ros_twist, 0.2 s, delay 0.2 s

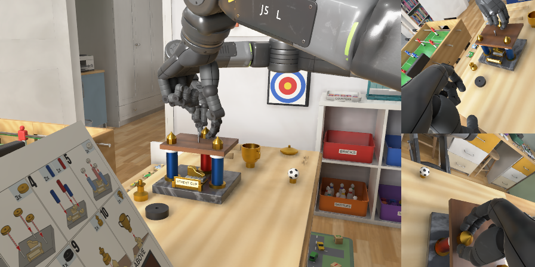R 538 -342 884, 0 0 -100, -61 79 0, 21, tips 15 28 125, 24 64 125, 6 64 126, -10 40 66, -21 39 59. L 569 25 1000, -12 -7 -99, -49 87 0, 28, tips 16 -17 107, 16 -76 108, 6 -44 74, -10 -40 66, -21 -39 60. Base. Camera 596 604 1125, -4 -97 -25, -100 5 0

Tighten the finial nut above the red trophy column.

right_twist: {linear: {x: 0.001, y: 0.001, z: -0.003}, angular: {x: 0.00, y: 0.00, z: -1.28}}
right_gripper: {position: 0.002}
right_thumb: {thumb_x: 0.010, thumb_y: 0.090, thumb_z: -0.034}
right_index: {index_x: -0.007, index_y: -0.045, index_z: -0.013}
right_middle: {middle_x: -0.005, middle_y: -0.046, middle_z: -0.021}
right_ring: {ring_x: 0.000, ring_y: 0.000, ring_z: -0.016}
right_little: {little_x: 0.001, little_y: 0.000, little_z: -0.014}
left_twist: {linear: {x: 0.000, y: 0.000, z: 0.000}, angular: {x: 0.00, y: 0.00, z: 0.00}}
left_gripper: {position: 0.027}
left_thumb: {thumb_x: 0.000, thumb_y: 0.000, thumb_z: 0.000}
left_index: {index_x: 0.000, index_y: 0.000, index_z: 0.000}
left_middle: {middle_x: 0.000, middle_y: 0.000, middle_z: 0.000}
left_ring: {ring_x: 0.000, ring_y: 0.000, ring_z: 0.000}
left_little: {little_x: 0.000, little_y: 0.000, little_z: 0.000}
cmd_vel: {linear: {x: 0.000, y: 0.000}, angular: {z: 0.00}}
